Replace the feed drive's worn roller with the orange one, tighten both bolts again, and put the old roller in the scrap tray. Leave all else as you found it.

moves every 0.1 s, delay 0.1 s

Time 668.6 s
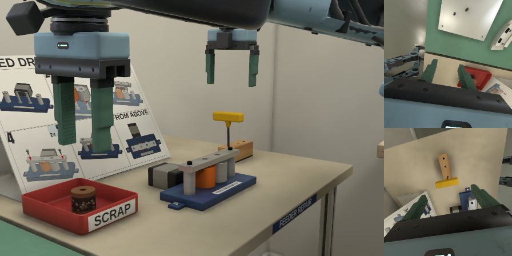C511 R519525515500600500583500444106e594479533 L466530374500600500419500558050e497484304

hold
hold
hold
hold
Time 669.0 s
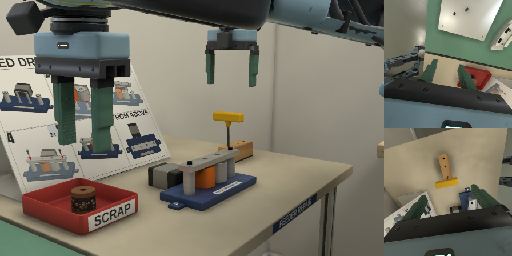C511 R519525515500600500583500444106e594479533 L466530374500600500419500558050e497484304

hold
hold
hold
hold
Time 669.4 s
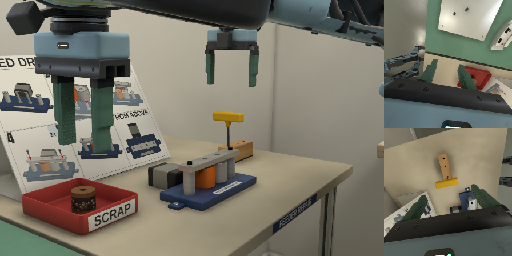C511 R519525515500600500583500444106e594479533 L466530374500600500419500558050e497484304

done
